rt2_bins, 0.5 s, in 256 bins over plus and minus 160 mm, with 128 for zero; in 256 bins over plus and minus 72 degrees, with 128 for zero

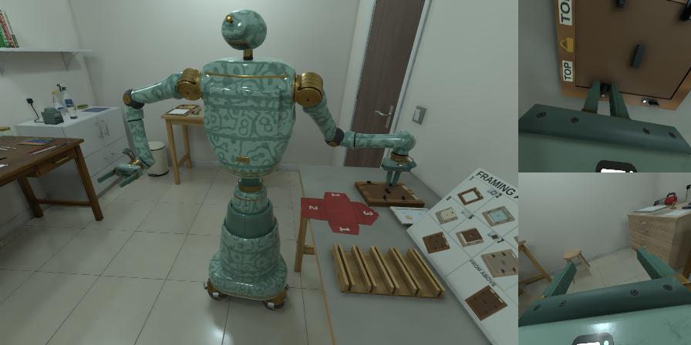R 283 -540 71, 99 -14 -7, -14 -99 -1, 110. L -36 670 35, 0 0 -100, 10 -100 0, 18. Base. Camera 1053 225 573, -88 -15 -45, -18 98 2

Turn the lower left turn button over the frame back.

0 128 128 128 128 128 128 0 128 123 140 128 129 117 213 128 128 128
